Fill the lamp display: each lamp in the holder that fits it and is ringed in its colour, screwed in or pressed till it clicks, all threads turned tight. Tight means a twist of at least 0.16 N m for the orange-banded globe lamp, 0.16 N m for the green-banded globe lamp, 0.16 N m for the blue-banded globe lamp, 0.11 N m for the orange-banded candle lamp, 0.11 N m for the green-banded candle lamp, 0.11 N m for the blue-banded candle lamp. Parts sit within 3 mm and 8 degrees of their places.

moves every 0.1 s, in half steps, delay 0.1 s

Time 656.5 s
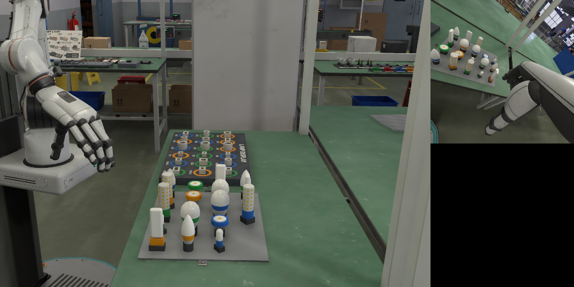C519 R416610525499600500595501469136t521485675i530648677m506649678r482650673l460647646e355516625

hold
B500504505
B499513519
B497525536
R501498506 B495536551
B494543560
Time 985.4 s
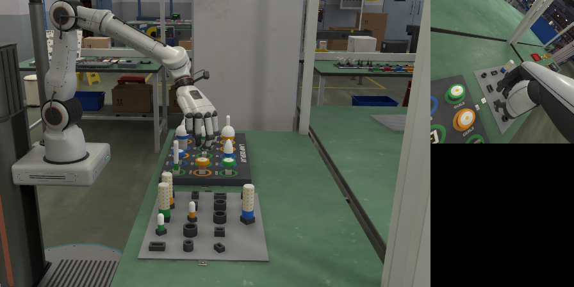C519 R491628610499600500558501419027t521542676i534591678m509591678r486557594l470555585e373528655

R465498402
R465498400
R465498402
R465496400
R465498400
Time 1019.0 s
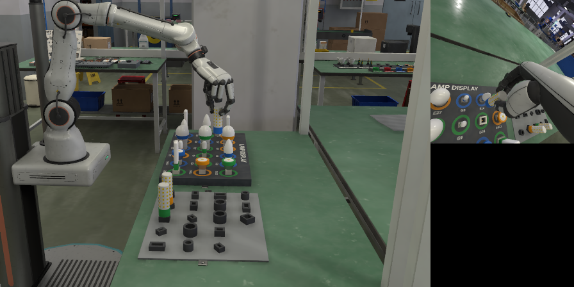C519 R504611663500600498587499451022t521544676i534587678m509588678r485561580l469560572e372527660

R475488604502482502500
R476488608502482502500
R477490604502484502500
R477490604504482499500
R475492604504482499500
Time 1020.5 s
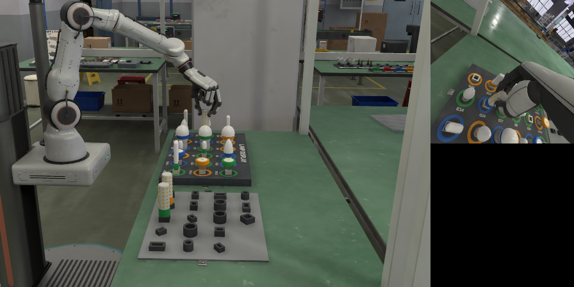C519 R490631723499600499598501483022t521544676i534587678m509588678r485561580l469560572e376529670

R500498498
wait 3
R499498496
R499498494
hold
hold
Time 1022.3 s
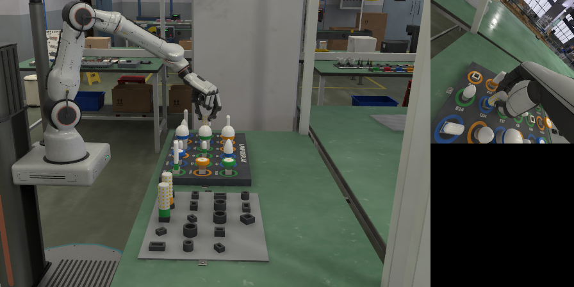C519 R491635722501600497598499483022t521544676i534587678m509588678r485561580l469560572e378529671

R498508498
hold
hold
hold
R498508498t504533488i497482494m499484493
R498518498t504535487i497481493m499483492
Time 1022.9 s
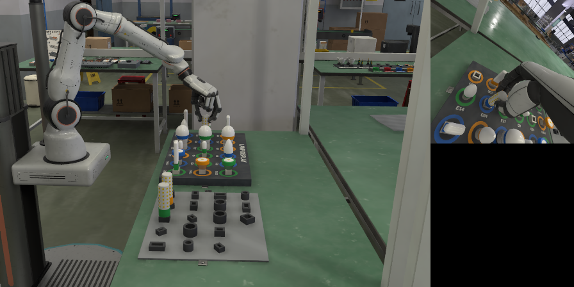C519 R491637722501600497598498483022t521544676i534587678m509588678r485561580l469560572e378530672

R497526496t504535487i497480493
R497532496
R497532496
hold
hold
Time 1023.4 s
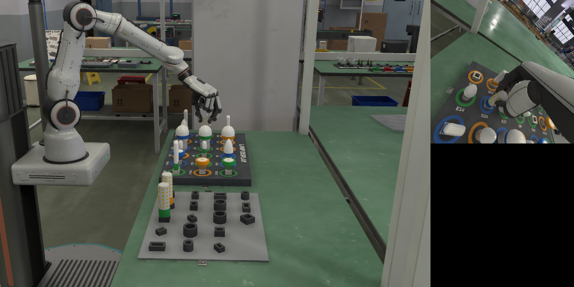C519 R491638722502600498598498483021t521545676i535586678m509588677r485561580l469560572e379530672

R496510499
R496494499
R498492498
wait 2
R498496498t503527491i497486495m499487495
Rt501509498i499495499m500496499
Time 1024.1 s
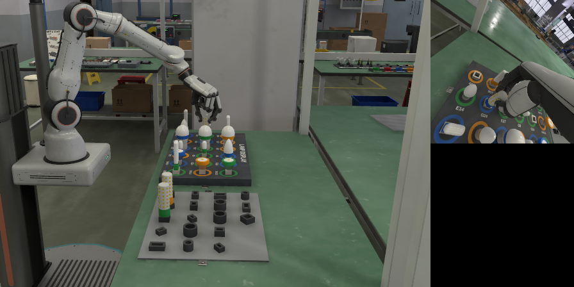C519 R491637722501600497598499483021t521545676i535587678m509588677r485561580l469560572e378530672

R498498498t500499500i500501500m500501500
Rt500499500i500501500
Rt500499500i500502500m500501500
Rt500498500i500502500m500502500
Rt500495500i499507500m500505500r500499502l500499502
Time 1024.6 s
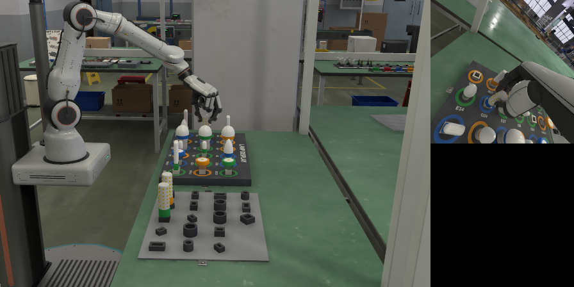C519 R491637722501600497598499483026t521543677i535590679m509591678r485561580l469560572e378530672

R498498498t500499500i499502500m500502500r500498506
R497482496t500495500i499505500m500506500r500499505l502496504
R497460490504500501500t501493500i499507499m500508500r500499504l502497505
R495446464m500506500r500500503l501497505
R489446433502504502500i500503500r500500503l500501506
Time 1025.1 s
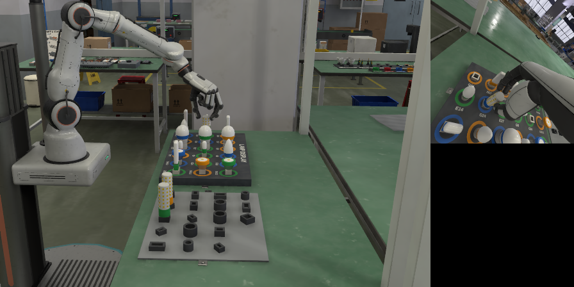C519 R490632721500600499598499483043t521535677i534599678m509600678r486559586l470555578e377529670

R484460409500506502500t500499500r500500503l500500505
R482474397500506500500r500500503l500501504
R484490393500506500500r500500503l501500502
R484496391498506500500
R483498389498508500500r500499502l501500501
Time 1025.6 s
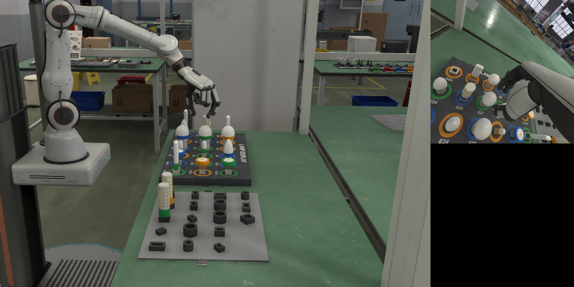C519 R487624696500600500598500478046t521533677i534600678m509601678r486559591l470556584e364527661

R482498393498508500500
R482498391498508500500
R484498393498506500500r500499501
R484500391498506500500
R484500395498506500500
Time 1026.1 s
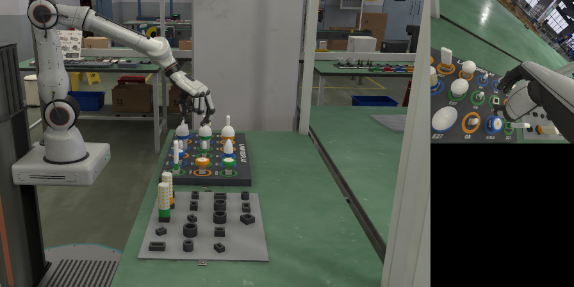C519 R482624667500600500596500472046t521533677i534600678m509601678r486557593l470556585e352527658

R482498391498508500500
R482498393498508500500
R484498393498508500500
R484498393496506501500
R484500393496506501500
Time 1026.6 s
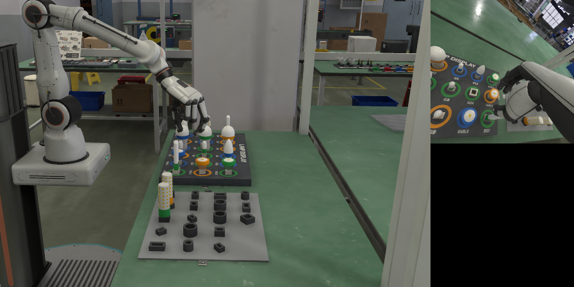C519 R478624638500600501594501466046t521533677i534600678m509601678r486557594l470556585e348527660

R484500393498508500500
R484498393498508500500
R484498393498506500500
R484500393496506501500
R484500395496508501500
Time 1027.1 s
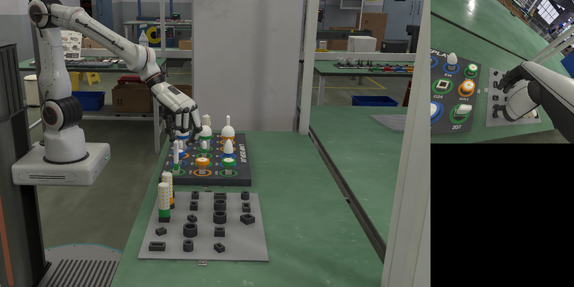C519 R474624609500600501592501461046t521533677i534600678m509601678r486557594l470556585e353527661

R484500395498508500500
R482498393498506500500
R484500393498506500500
R484500393498508500500
R484506395498508500500
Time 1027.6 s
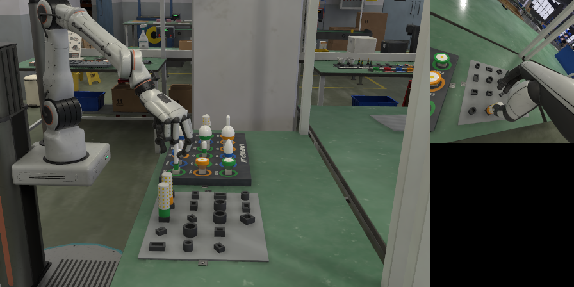C519 R469624580499600501589501455046t521533677i534600678m509601678r486557594l470556585e362527655

R484510397496506501500
R486524409496506501500
R488536425498506500500
R491542451
R497538476
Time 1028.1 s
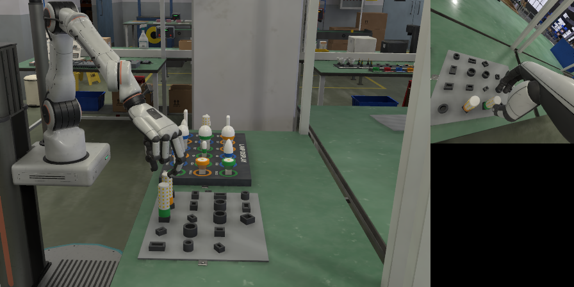C519 R465630556499600501587502450046t521533677i534600678m509601678r486557594l470556585e372529643

R499524496
hold
hold
R498498502
Rt500501500i500498500m500499500
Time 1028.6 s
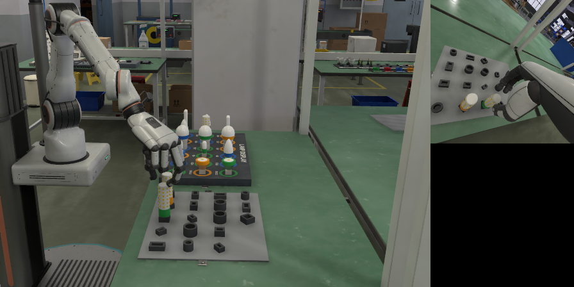C519 R465635554499600500587501450046t521533677i534600678m509601678r486557594l470556585e374530640

R498512502t500505500i500494500m500495500
R500528502i500494500
R500536500t500504500i500494500m500495500
R498534500t500504500i500494500m500495500
R498522502t500504500i500494500m500495500
